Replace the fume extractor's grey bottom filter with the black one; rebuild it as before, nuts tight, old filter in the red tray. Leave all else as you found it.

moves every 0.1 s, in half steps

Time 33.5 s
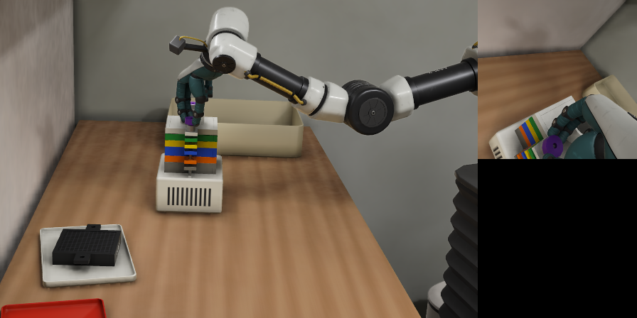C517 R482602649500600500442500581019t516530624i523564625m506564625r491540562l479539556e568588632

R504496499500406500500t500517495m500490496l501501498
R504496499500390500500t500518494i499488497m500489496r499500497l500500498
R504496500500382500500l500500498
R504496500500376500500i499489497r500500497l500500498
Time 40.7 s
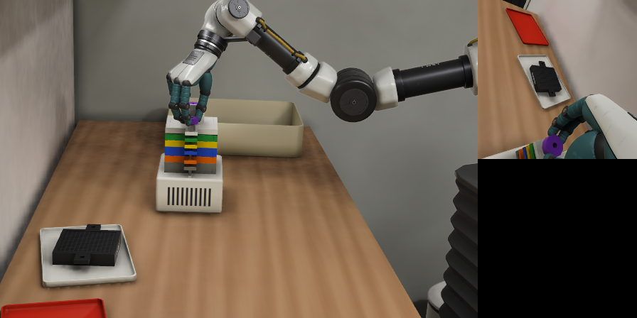C517 R482602649500600501440501420019t515530624i524565625m506563625r491540559l479540553e566588658

R504496499498438501500t500499500i500501500m500501500r500500502l500500501
R504496499500452500500t500498500i500503500m500503500
R504496499500464500500t500496500i499505500m500504500
R506496498500480500500t500496500m500504500
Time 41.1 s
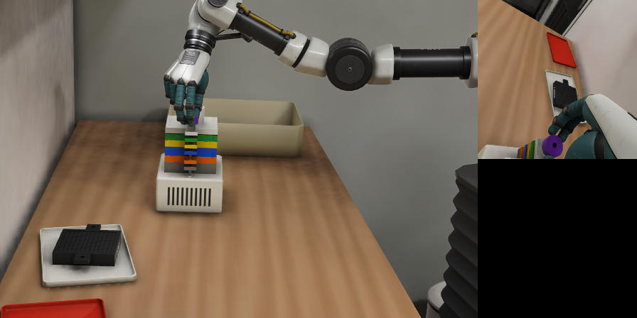C517 R482602649500600500467500406026t515527624i523568626m506567625r491540561l479540554e563571658

hold
Rt500498500m500502500r500500502l500500502
R504496499501500502500i501501500m500502500l500500503
Rt500499500
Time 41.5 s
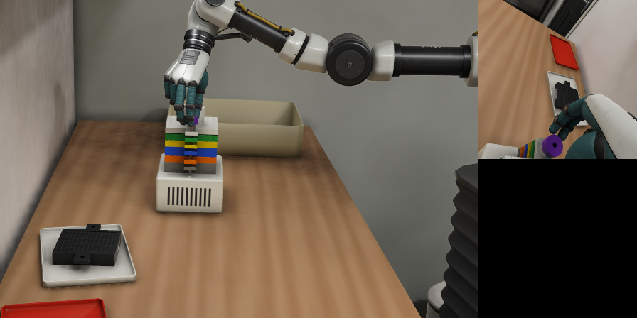C517 R482602649500600500468500405031t515524624i523570626m506570625r491540563l479540556e562569658

Rr499500502
R506496498500506500500l500500502
R506496498500516500500r500500502
R506498500500534500500r500500502
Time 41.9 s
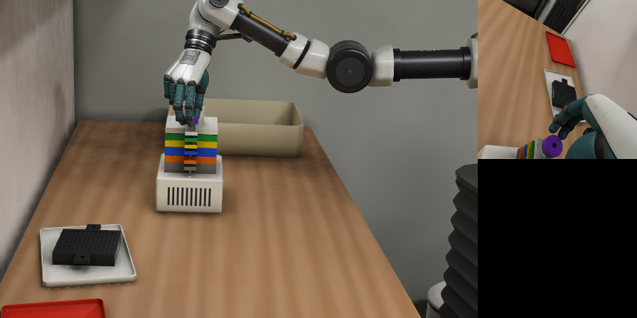C517 R482602649500600500461500408032t515524624i524571626m506570625r490540565l478540559e563573658

R506498498500550500500l500499501
R506496498500560500500
R505496496500574500500
R505496496500598500500
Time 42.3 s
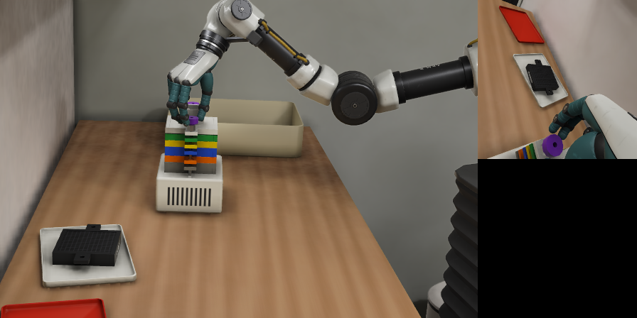C517 R482602649500600500425500434032t515524624i524571626m506570625r490540566l478539559e567589658

R505498496500614500500
R503496497500622500500
R503496497500622500500
R502496495500622500500
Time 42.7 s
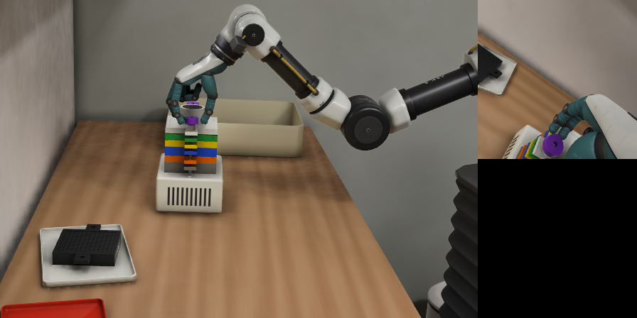C517 R482602649500600499401500510032t515524624i524571626m506570625r490540566l478539559e571600647

R500496496502624499500
R501494497502622499500
R501494497502612499500t500504501i500494500m500496501
R501496497502592499500
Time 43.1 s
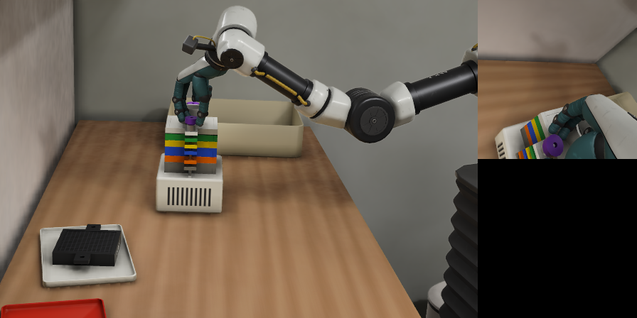C517 R482602649500600499438501578028t515525625i524568626m506569625r490540566l478539559e569592634

R504496499502558499500t500504500i500494500m500496500
R504496499502518499500i500498500m500497500
R504496499502472499500t500506499i499497499m500497499
R504496499500432500500t501512497i499493498m500494498r500500497l501501498
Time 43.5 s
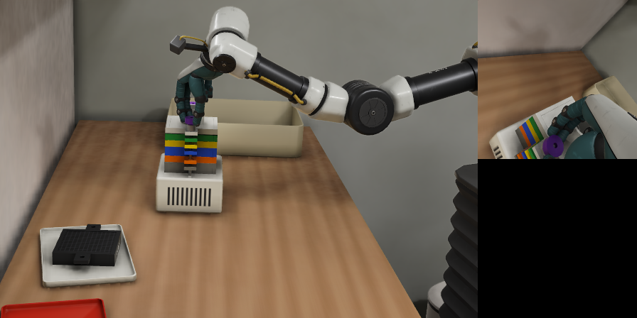C517 R482602649500600500441500581022t515529624i524565626m506566626r490540566l478539559e568588632

R506496500500404500500t501514496i499492498m500493497
R504496500500388500500t501514496i499491498m500492497r500500497l501501497
R504496500501380502500t500516495i498490497m500491497r500500497
R502496499501378502500t500517494i498489496m500490496l500500498
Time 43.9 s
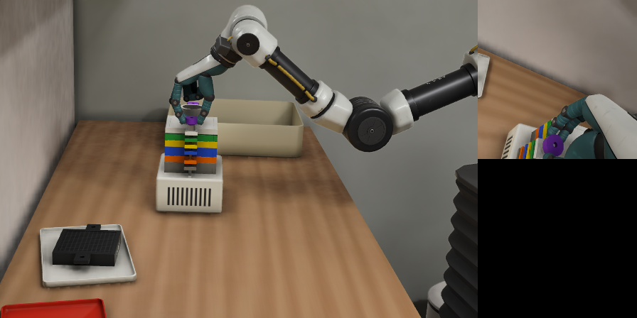C517 R482602649500600500402500517019t516531624i524564626m506565625r490540562l479540556e571599641

R502496499500376500500t501519493i498488496r500500497l500500498
R502494499500378500500r500500497l500500498
R504494499500382500500i498490497l500501498
R504494499498390501500r500501497l500501498
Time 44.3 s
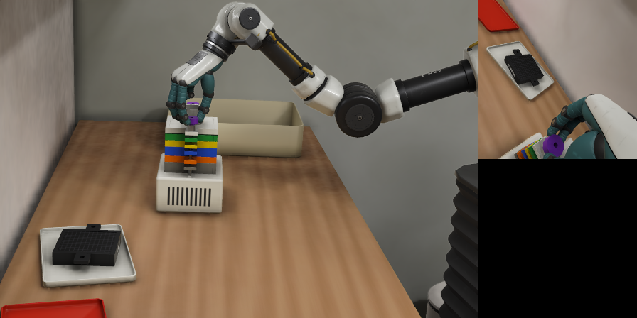C517 R482602649500600501420500441019t515531624i524564625m506565625r490540559l478541554e569595655

R504494499497402499500t501515496i498492498m500492498r500501499
R504494499497422499500t500505499i500497499m500497499r500500501l500499500
R502494499500442500500t500499500i500501500m500501500l500499501
R504496499501454502500t500497500i500503500m500503500
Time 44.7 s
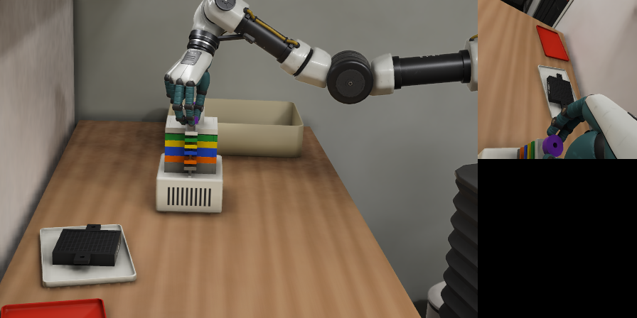C517 R482602649500600500459500409022t516529624i525565625m506566625r490540559l478540553e564578658

Rt500495500i500505500m500505500
R504496499500502500500
R504496499500530500500i500503500m500502500r500500501l501500501
R506496498500550500500r500500502l501499502
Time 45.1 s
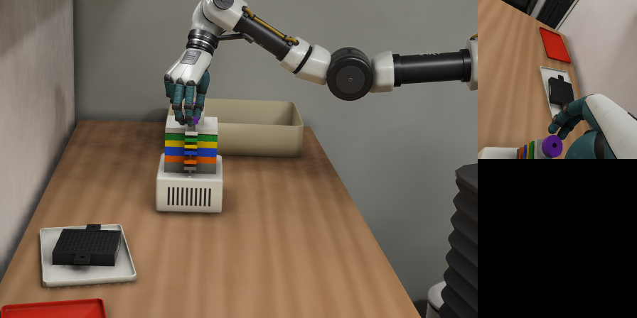C517 R482602649500600500454500411030t515525624i525569625m507570625r490540560l478540554e563577658

R506496498500562500500t500499500i499501500l501498503
R506496498500576500500r500500502
R505498496500596500500t500499500m500501500r500500502l500500502
R503498497500614500500r500500502l500500502
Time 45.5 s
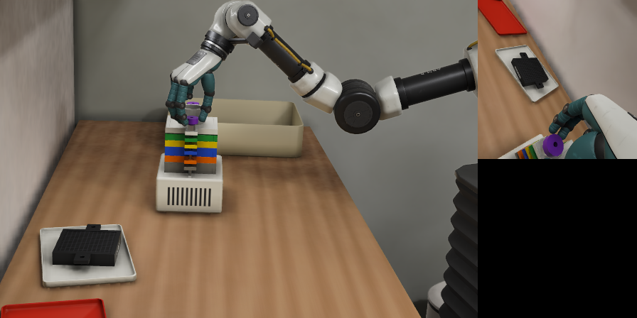C517 R482602649500600500413500450032t515524624i524570625m507570625r490540563l479539557e568594657

R503496497500620500500r500500502
R503496497500624500500r500500502l500500502
R503496497500624500500r500500502
R500496496502622499500
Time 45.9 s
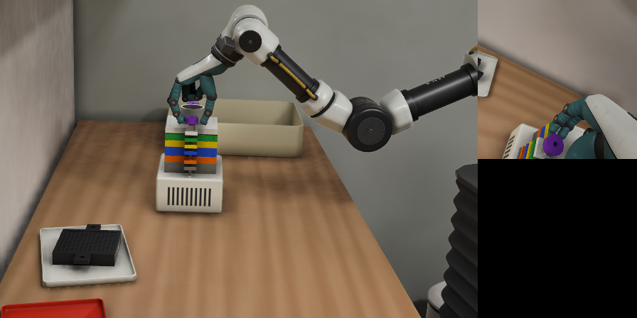C517 R482602649500600499405500531032t515524624i524570625m507571625r490540565l478539559e571599643

R501496497502622499500r500500501
R503496497502612499500t500504500i500495500m500495500
R503494497503592501500
R503494497502558499500i500495500m500495500
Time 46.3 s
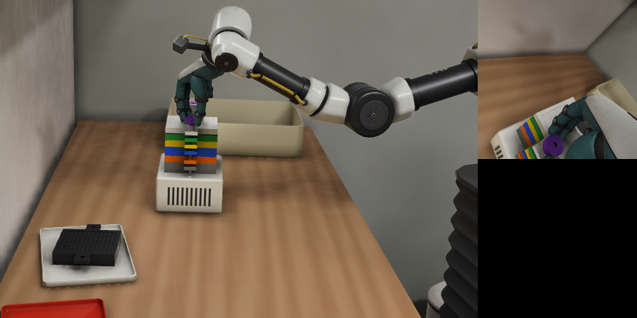C517 R482602648499600500448500585025t516527624i524566625m507567625r490540566l478539559e569589632

R504496499502518499500t500503500i500496500m500495500
R504496500502472499500t499503500i500499500m500499500
R504496500500432500500t499503501
R504496499500404500500t500506498i499495498m500496498
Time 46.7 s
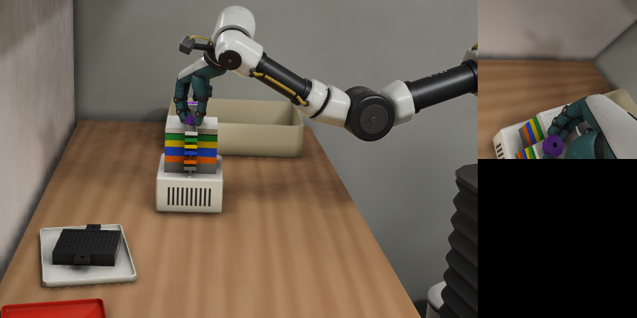C517 R482602649500600500429500570023t516529625i524566626m507566626r490540566l478539559e569591633

R504496500500388500500t501513496i499491498m499491497r500500498l501501498
R504498500500380500500t501519493i498488496m499488495r500500497
R504496499500376500500m499489496l501501497
R502496499501376502500t500519494i498488497m500489496r500500497
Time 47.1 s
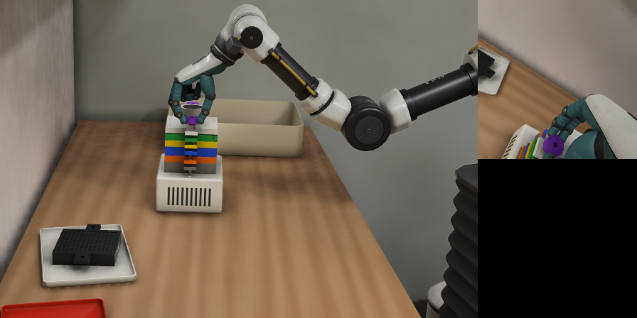C517 R482602649500600500400500497019t516530624i524564625m506564625r490540563l479540557e571599645

R502496499500376500500r500500497l500500498
R504496499500380500500l500500498
R504496500498390501500r500500497l500500498
R503496501498400501500t500514496i499492498m500492498
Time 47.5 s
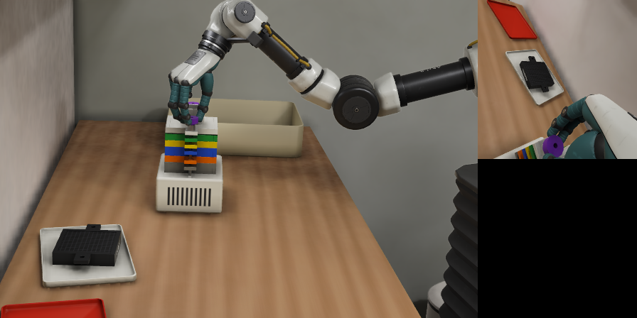C517 R482602649499600501431500428019t516530624i524563626m507564625r491540560l479540554e567591657

R502496499497420499500t500505499i500498499m500497499r500501500l500500501
R502496499499442498500t500499500i500501500m500501500r500500502
R504498499500456500500t500497500i500503500m500503500
Rt500495500i499505500m500505500
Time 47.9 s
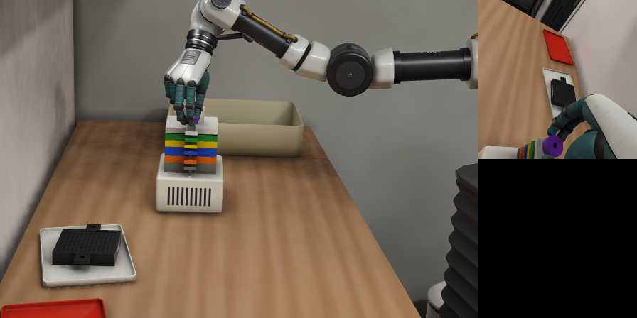C517 R482602649500600500464500407024t517527624i524566626m507566626r491540561l479540555e563574658

R504496499500500500500t499494500i499507500m500506500r500500502l500500502
R504496499500530500500t499496500i500505500m500504500l500499502
R506496498500550500500i500502500r500500502l500499502
R507496497498560501500t499500500r499500502l500500502
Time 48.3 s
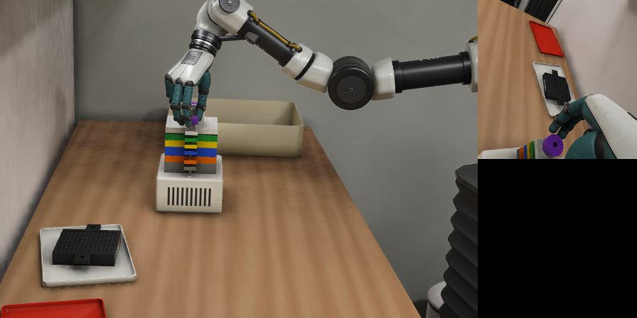C517 R482602649500600500445500417033t516523624i524571626m507571626r491540563l478539558e564581659

R506496498500576500500
R505496496500596500500r500500502
R502496495500614500500r500500502l501500501
R502496495500620500500
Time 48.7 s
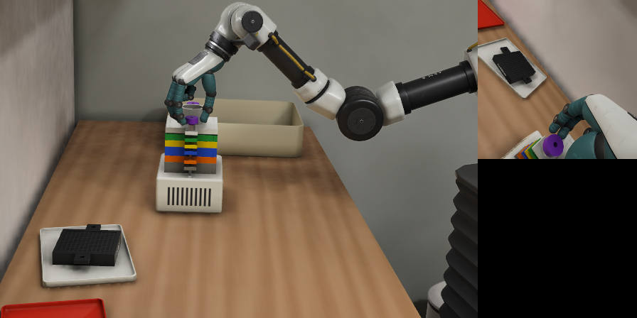C517 R482602649500600500409500459033t515523624i524571626m507571626r490540565l478539559e569597654

R503496497500624500500
R503498497500624500500
R501496497502622499500
R501496497502622499500
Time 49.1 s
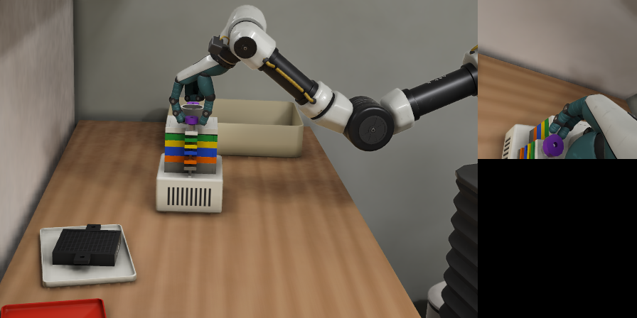C517 R482602649500600499413500550033t515523624i524571626m507571626r490540566l479539559e571598639

R503494497502612499500t500505500i500494500m500494500
R503494497502594499500
R504494499502566499500t500505500i500494500m500494500
Rt500504500i500496500m500496500
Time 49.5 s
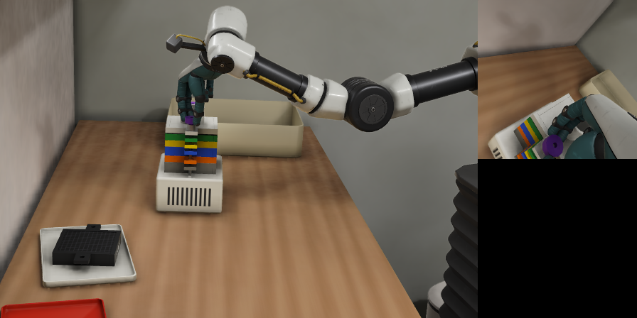C517 R482602649499600499452500588024t515527624i524566626m507566626r490540566l479539559e568586632

R504496499502510499500t500501500i500498499m500498499
Rt501508498i499495498m499495498r500501499l500500499
Rt501516495i499491497m499492496r500500497l500500497
R504496499500498500500t502521493i498489497m499490496
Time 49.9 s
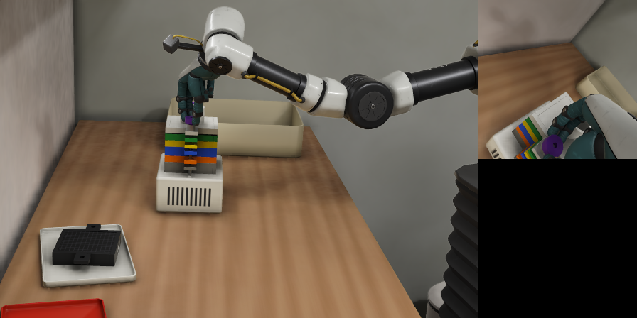C517 R482602649500600500456500590020t515529624i524564625m506564625r490540564l479539558e568585631

R504496499500490500500r500500497
R504496499500476500500i498488497m500489496r500500497l501501498
R504496499500446500500t502516495i499489497m500491497l501501498
R504496499500416500500t501513497i499490498m500493498r500500497l501501498
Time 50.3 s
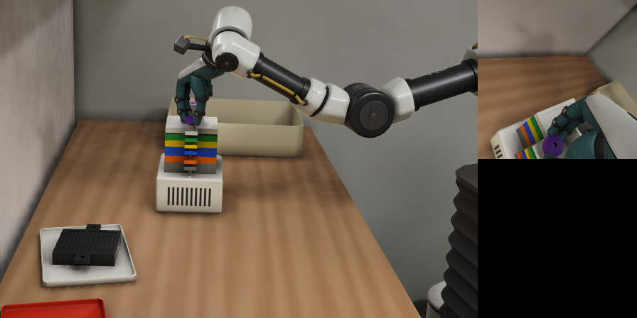C517 R482602649500600500435500576019t515530624i524564626m506564625r490540561l479540555e569589632

R504496499500394500500i499491497r500500497l500500498
R504496499500382500500t501513496l500500498
R504496499500380500500r500501497l500500498
R504496499500378500500
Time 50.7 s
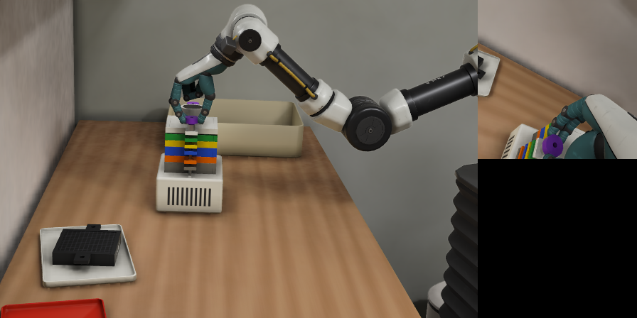C517 R482602649500600500400500508020t515529624i524564625m506564625r490540558l479540553e571599643

R504496499500376500500t501516495i498490497m500492497l500501498
R504496499500378500500t501518494i498489497m500491496r499501499
R504496499498386501500t501519494
R504496499498394501500t502519494r500502499
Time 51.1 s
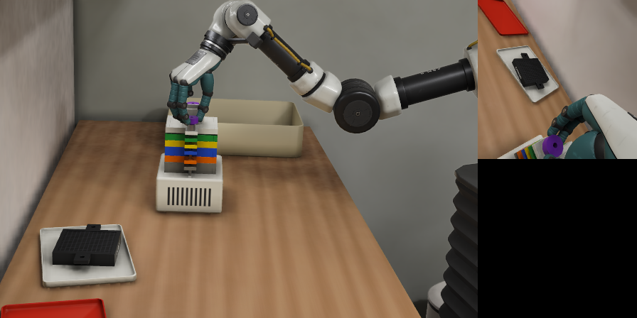C517 R482602649500600501425500434019t515529624i524564625m507563625r490541556l478541551e568593656

R504496499498410501500t501510497i499494498m500495498r500501500
R504496499500432500500t501500500i500501500m500500501r500499500
R504496499500450500500t500498500i500503500m500502500
R504496499500464500500t500496500i500504500m500505500
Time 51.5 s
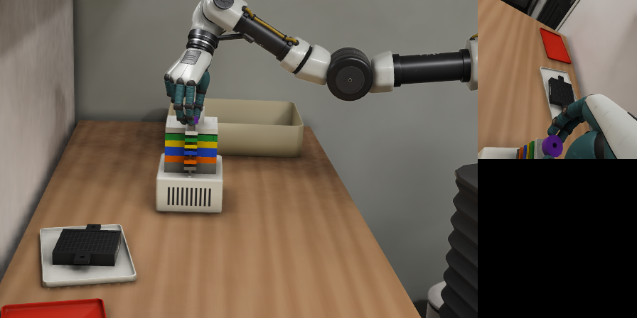C517 R482602649500600500462500408023t515527624i524566625m507565626r490541556l478541551e563577658

R506496498500488500500t499495500i500506500m500507500r500500502l500499501
R506496498500516500500i500504500m500506500r500499504l500498505
R504498500500542500500t500498500l500499504
R504496500500556500500r500500506
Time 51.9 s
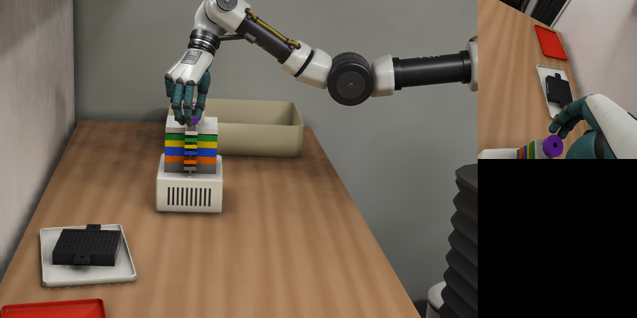C517 R482602649500600500449500414033t515523624i524570625m507571625r490540560l478540555e564579659

R506496498500566500500m500499500l501500502
R505496496500586500500r500500504
R504498494500608500500l500500502
R503496497500620500500r500500502l500500502
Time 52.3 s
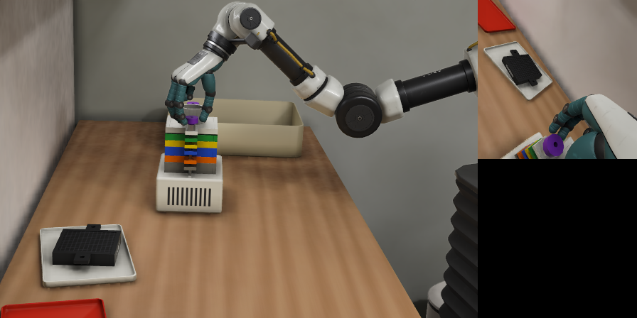C517 R482602649500600500408500460032t515523624i524570625m507570625r490540565l478540557e569595656

R503496497500622500500
R503496497500622500500l500500502
R503496497502624499500
R501496497502622499500
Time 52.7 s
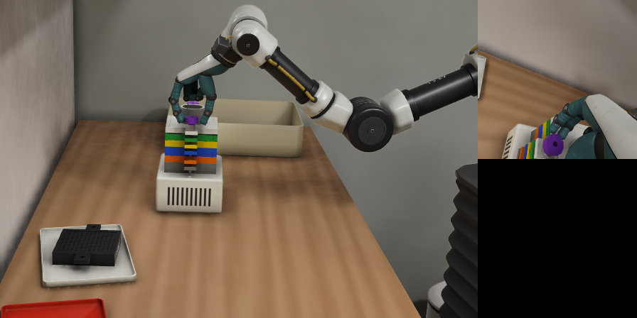C517 R482602649500600499409500542032t515523624i524570625m507570625r490540566l478540559e571599641

R501496497502618499500t500504500i500495500m500495500l501499501
R501496497502602499500
R501494497502578499500t500504500i500495500m500495500
R504494499502536499500t500503500i500495500m500498500
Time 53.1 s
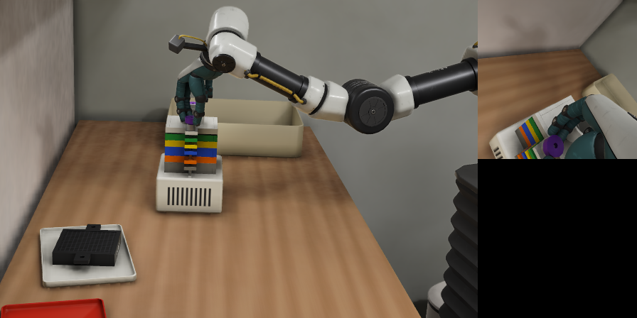C517 R482602649500600499451500587024t515527624i524566626m507566626r490540566l479539560e568587632

R506494498502496499500t500503501m500499500
R506496498500450500500t500503500i499499499
R504496499500418500500i499496499m499496499
R504496500500394500500t501510497i498491498m499492497r500500498l500501498
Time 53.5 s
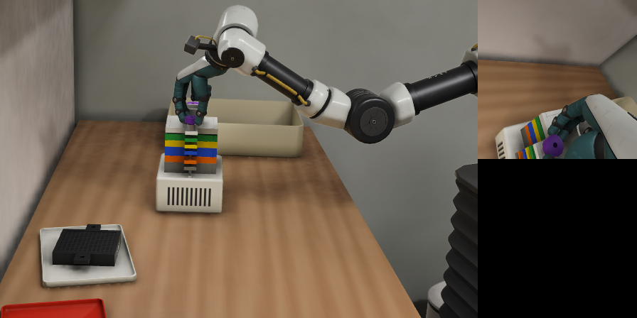C517 R482602649500600500423500564022t515529625i524566626m506566626r490540566l479539560e570593634

R504496500500382500500t501517494i498487496m499489495r500500497l501500497
R504496500501378502500t501519494i498487496m500489496
R504496499501376502500t501519494i498486496m500489496r500500497l501500497
R504496499500378500500r500500497
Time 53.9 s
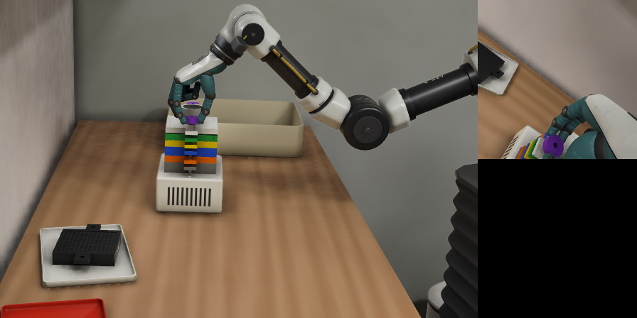C517 R482602649500600501401500486019t516530624i524564626m506564625r490540562l479539556e571599647

R504496499500378500500l500500497
R504496499500386500500t500518494i498488496m500490496r500500497l500500498
R504496500500394500500t500516495i498489497m500492497l500500498
R504496500497412499500t500508498i499494499m500496499r500500499
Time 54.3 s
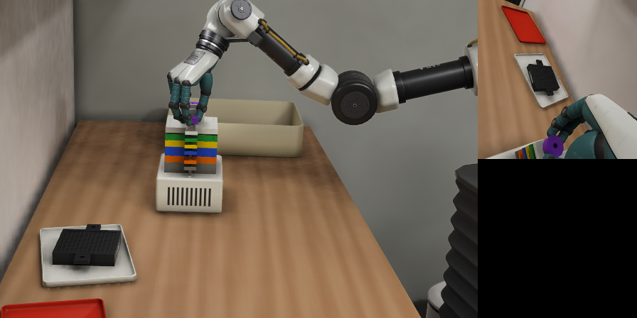C517 R482602649499600501437500422019t515530624i524564626m506564625r490540559l479539554e567589658

R504496500497434499500t501500500i499500500m500499500r500500502l500500501
R503496501499448498500t500498500i500502500m500502500r500500502
R504496499500464500500t500496500i500504500m500504500
R506496498500488500500t499494500i500507499m500506499r500500502l500500502
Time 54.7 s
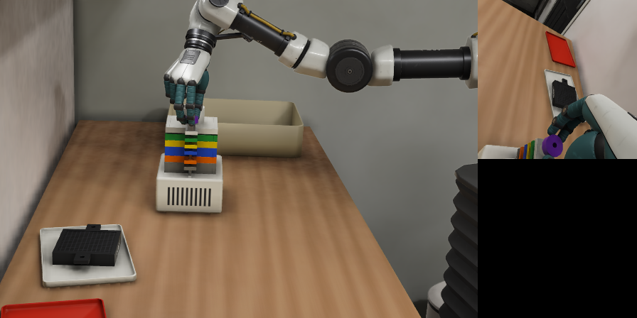C517 R482602649500600500465500406026t516526624i524567626m506567626r491540561l479539555e563572658

R506496498500516500500m500506499
R504496499500542500500t500497500i500503499r500501503
R506496498500556500500m500501500r500501503l500500502
R506496498500566500500i500499500r500500502
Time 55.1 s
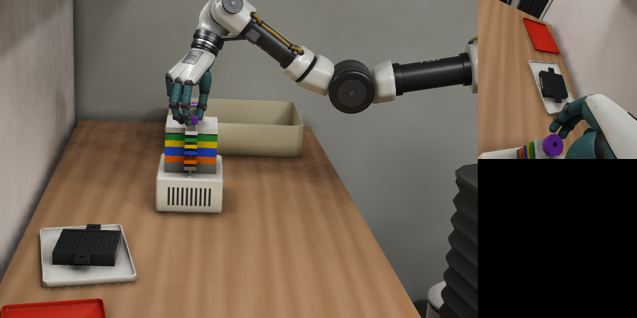C517 R482602649500600500440500420034t515523624i524572625m506571625r491540564l478539557e565583659

R505496496500586500500r499500502
R503498497500606500500l500500502
R504498494501618502500
R502496495501622502500
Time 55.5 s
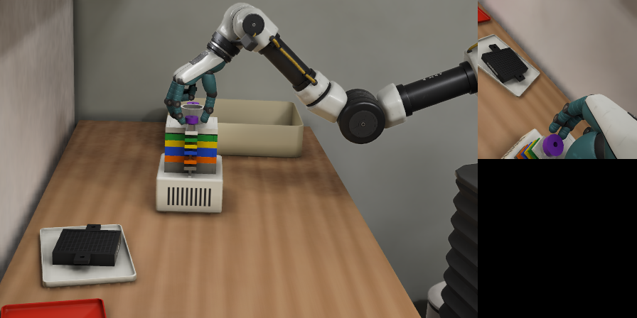C517 R482602649500600500402500479033t515523624i524571625m506571625r490540566l478539559e570598652

R503496497500624500500
R501496497500624500500l501500500
R501496497502622499500
R501494497502618499500t500505500i500495500m500496500
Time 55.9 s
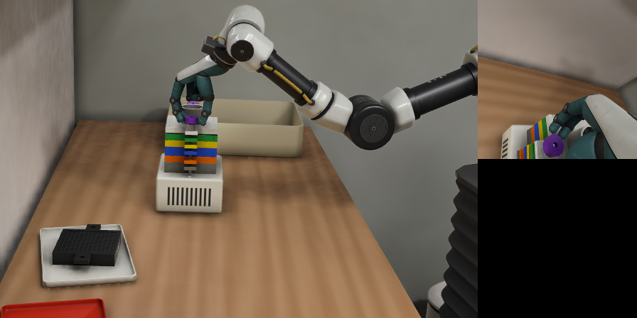C517 R482602649500600499419500558033t515523624i524571625m506571625r490540566l479539559e571597638

R503494497502604499500
R503494497502580499500i500495500m500496500
R504496499502538499500t499504500i500495500m500496500
R504496500502496499500t499504500m500496500
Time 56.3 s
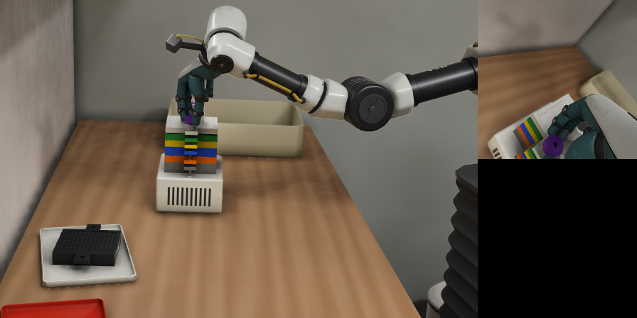C517 R482602649500600500451500587023t515528624i524565626m506567625r490540566l479539559e568586632

R504496500500450500500t499500500i499499500m501500500
R504496499500418500500t500506498i499497499m500498499r500500499l500500499
R504498499500394500500t501514496i498493498m500494498r500500497l500500497
R504496499500384500500t502520493i498490496m499491496
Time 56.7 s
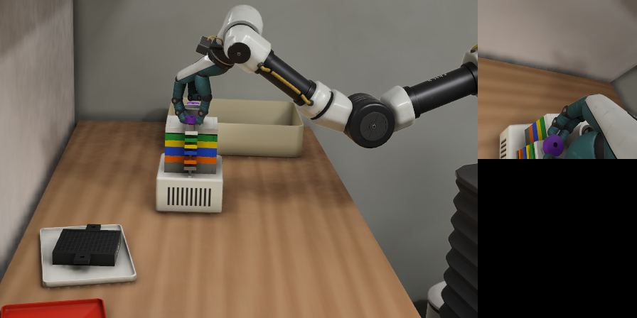C517 R482602649500600500412500548020t516530624i523565625m506566625r490540564l479539557e570596636

R504496500500376500500t501518494r500500497l501501497
R503496501500376500500t501519494i499488497m500490497r500500497l501501498
R502496499501376502500i499488497l501501498
R502494499498376501500t500518494r500500497l500500498
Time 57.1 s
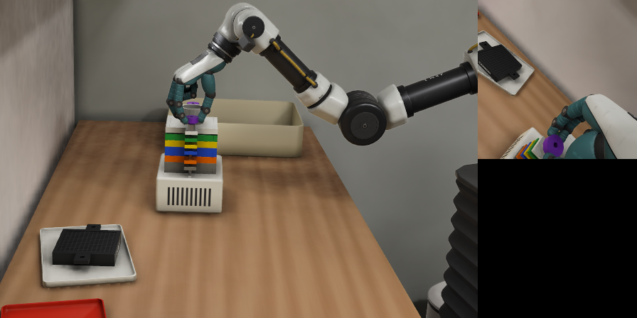C517 R482602649500600501406500466019t516530624i524564625m507565625r490540561l479540555e570598651

R502496499498386501500m499490496l500500498
R502496499497394499500t501519494i498490497r500501497l500500498
R504496499498412501500
R504496499498432501500r500501498l500501498
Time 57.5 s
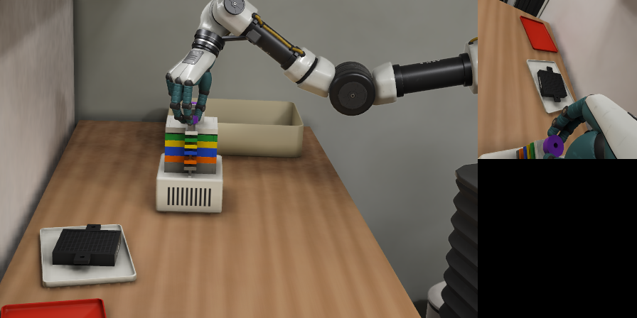C517 R482602649500600500443500418019t515530624i523564625m506565625r490541558l478540553e565584659

R502496499500450500500
R504494499500460500500i499490497r500501498
R504492499
R504490499500492500500
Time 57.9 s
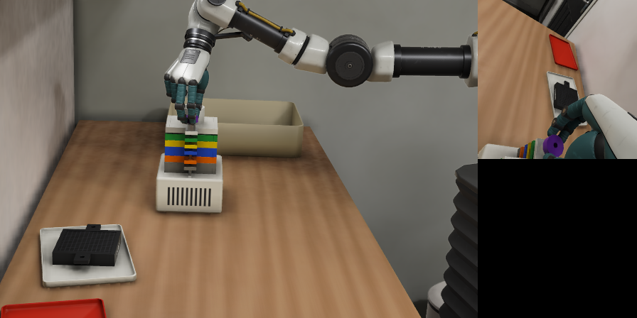C517 R482601649500600500468500405019t516530624i524564625m506565625r490542556l478541551e563570658

hold
hold
R506496498
hold
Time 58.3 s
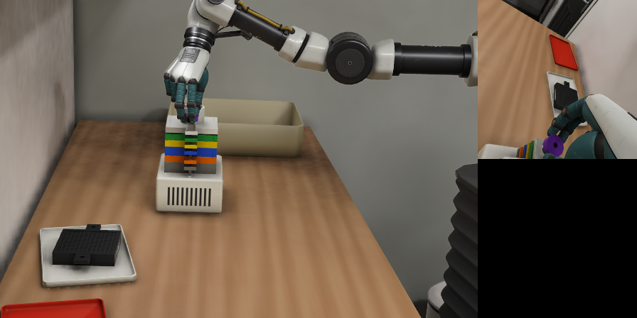C517 R482601649500600500468500405019t516530624i524564625m506565625r490542556l478541551e562568658

R506494498
R506478498t500518494i499491497m500492497r500501499l500501500
R506456498t499517495
R506442493501502502500t499516495
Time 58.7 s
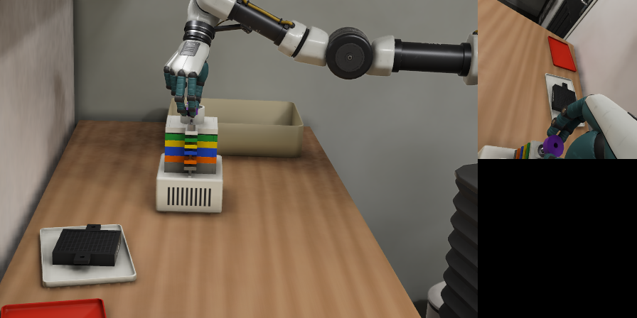C517 R482598649500600500468500405019t515530624i524563625m506565625r490543556l478542551e562565657

R506442487501508502500i498492498m500492497
R504460481500520500500t502516495i498493498
R503480480500532500500t502512497i499495499m500494498
R501498476500538500500t502510497i499495499m500495498
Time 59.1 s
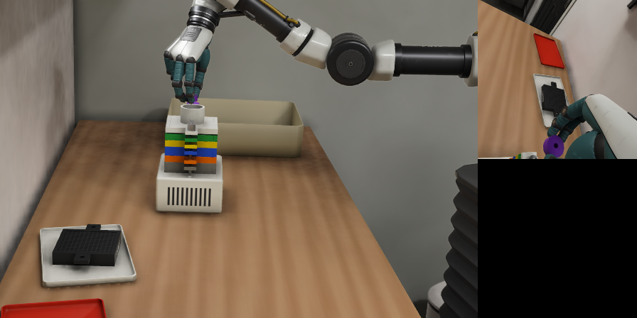C517 R481590646500600500453500411020t514530624i524563625m506565625r490543555l478542551e562568656

R503506473500540500500t502511497
R501512470498540501500t501512497i499494498m500494498
R501516470498540501500t501513497
R500526468500540500500t501514496i499493498m500493497
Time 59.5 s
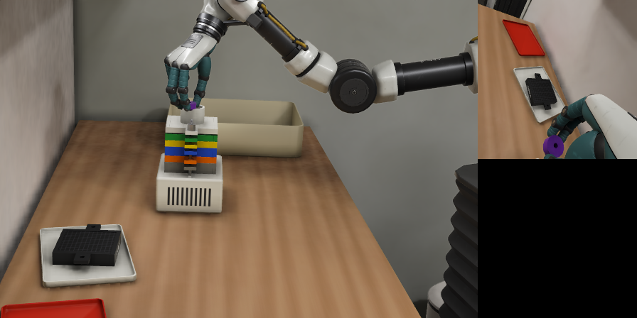C517 R481593640499600500431499428020t514530624i524563625m506565625r490543555l478542551e564582653

R499538468500540500500
R499548468500540500500t502515496
R500550472500540500500
R500550472500540500500
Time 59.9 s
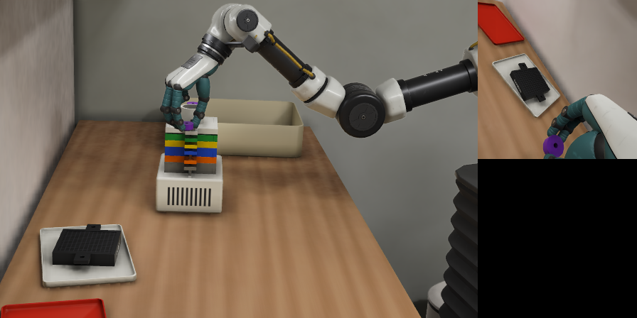C517 R480603635500600499414499450019t515530624i524564625m506565625r490543555l478542551e568593646

R500552472500540500500t502515495i499492497m500492497
R498564473502538499500
R499576475502536499500
R501594474500534500500
